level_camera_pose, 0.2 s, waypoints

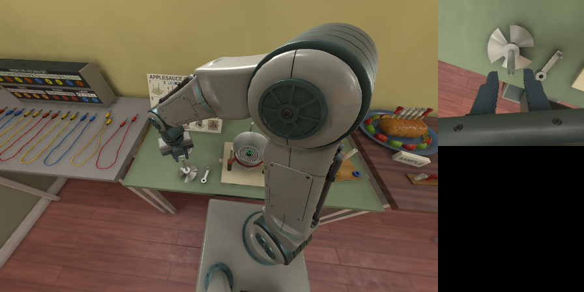R -151 504 308, 0 100 0, 94 0 35, 29. Base. Camera 652, 0 81 59, 100 0 0
R462626327500600500594500535029 B500500500

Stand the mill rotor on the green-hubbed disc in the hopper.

R462632327500600500594501534029
